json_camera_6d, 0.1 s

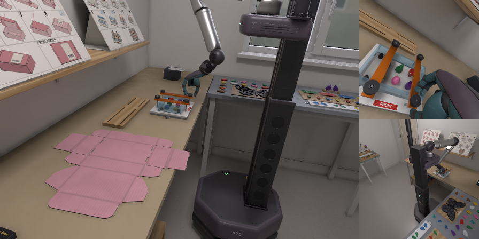R 58 -141 1336, -8 91 42, -88 -25 39, 35, tips 14 22 124, 24 71 125, 6 72 125, -10 40 63, -21 39 59. Base. Camera 1294, 7 -91 -42
{"arm": {"position": [0.058, -0.141, 1.336], "rotation": [-0.461, 0.338, -0.821, -0.884, -0.254, 0.392], "gripper": 0.035, "thumb": [0.014, 0.022, 0.124], "index": [0.024, 0.071, 0.125], "middle": [0.006, 0.072, 0.125], "ring": [-0.010, 0.040, 0.063], "little": [-0.021, 0.039, 0.059]}, "base": [0.000, 0.000, 0.000]}

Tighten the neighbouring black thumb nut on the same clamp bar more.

{"arm": {"position": [0.057, -0.159, 1.329], "rotation": [-0.394, 0.357, -0.847, -0.916, -0.227, 0.330], "gripper": 0.035, "thumb": [0.014, 0.022, 0.124], "index": [0.024, 0.071, 0.125], "middle": [0.007, 0.072, 0.125], "ring": [-0.010, 0.040, 0.065], "little": [-0.021, 0.039, 0.059]}, "base": [0.000, 0.000, 0.000]}
